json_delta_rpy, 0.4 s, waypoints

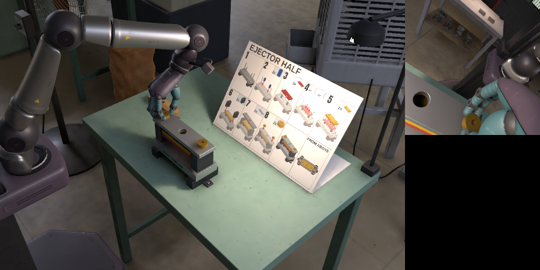R 425 -223 144, -2 0 -100, -100 8 2, 19, tips 14 30 124, 24 60 124, 6 67 125, -10 43 56, -22 41 51. Base. Camera -164 -1069 918, 50 58 -64, 76 -65 0

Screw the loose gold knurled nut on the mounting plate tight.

{"arm": {"position": {"x": 0.1, "y": 2.0, "z": 1.4}, "rotation": {"roll": 0.1, "pitch": 0.1, "yaw": -1.1}, "grip": 0.14, "thumb": {"thumb_x": -0.4, "thumb_y": -1.0, "thumb_z": 0.0}, "index": {"index_x": 0.1, "index_y": 0.9, "index_z": 0.1}, "middle": {"middle_x": -0.1, "middle_y": 1.1, "middle_z": 0.0}, "ring": {"ring_x": -0.2, "ring_y": -0.5, "ring_z": -0.4}, "little": {"little_x": 0.5, "little_y": -0.2, "little_z": 0.6}}, "base": {"forward": -0.1, "left": 0.1, "turn_left": 0.0}}
